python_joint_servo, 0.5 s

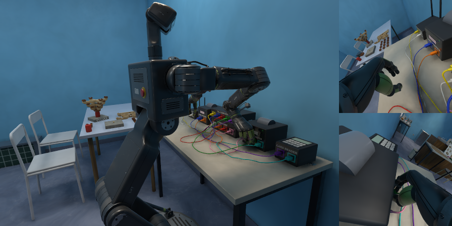R joints 88 13 -122 83 -97 98 3, 468 -173 42, 14 -11 -98, -31 -95 6, 10, tips 15 35 124, 24 60 126, 7 58 125, -11 43 56, -22 42 51. L joints 107 26 -126 119 -94 100 4, 383 217 138, 10 9 -99, 6 -99 -8, 28, tips 15 -25 124, 24 -68 126, 7 -68 125, -10 -40 67, -22 -39 60. Torso joints 428. Base. Camera -351 -751 444, 48 84 -24, 86 -51 -5
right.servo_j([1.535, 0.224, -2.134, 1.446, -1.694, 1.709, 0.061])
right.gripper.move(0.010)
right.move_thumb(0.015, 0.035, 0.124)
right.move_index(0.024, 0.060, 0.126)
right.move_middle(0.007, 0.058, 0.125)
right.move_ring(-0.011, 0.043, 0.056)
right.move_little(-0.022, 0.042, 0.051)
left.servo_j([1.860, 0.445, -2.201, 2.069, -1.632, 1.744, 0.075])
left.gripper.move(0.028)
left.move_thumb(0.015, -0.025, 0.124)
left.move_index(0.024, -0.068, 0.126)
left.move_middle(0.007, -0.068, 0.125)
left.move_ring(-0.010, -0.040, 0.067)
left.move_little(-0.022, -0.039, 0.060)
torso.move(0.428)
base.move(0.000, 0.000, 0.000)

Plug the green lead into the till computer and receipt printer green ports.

right.servo_j([1.538, 0.215, -2.130, 1.427, -1.692, 1.712, 0.048])
right.gripper.move(0.000)
right.move_thumb(0.018, 0.060, 0.114)
right.move_index(0.021, 0.046, 0.121)
right.move_middle(0.005, 0.047, 0.120)
right.move_ring(-0.011, 0.044, 0.055)
right.move_little(-0.021, 0.041, 0.052)
left.servo_j([1.860, 0.446, -2.202, 2.067, -1.632, 1.744, 0.072])
left.move_thumb(0.015, -0.025, 0.125)
left.move_index(0.024, -0.068, 0.125)
left.move_middle(0.007, -0.069, 0.125)
left.move_ring(-0.010, -0.040, 0.066)
